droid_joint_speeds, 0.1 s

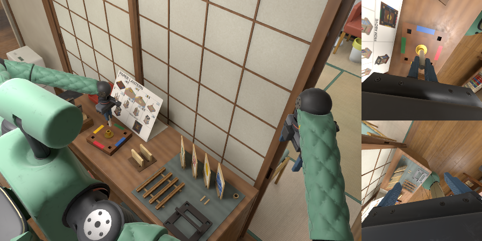R joints 111 74 -82 111 -74 113 -97, 618 -479 681, 0 0 -100, -67 -75 0, 110. L joints 72 83 -95 123 75 -71 -38, 547 483 207, 0 -1 -100, -99 -17 0, 15. Torso joints 849. Camera -52 -600 1392, 53 46 -71, 69 -73 4

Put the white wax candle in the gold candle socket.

[0.00, 0.00, 0.00, 0.00, 0.00, 0.00, 0.00, 0.00, -0.18, 0.00, -0.08, -0.19, -0.11, 0.26, -0.12, 1.00, 0.000]
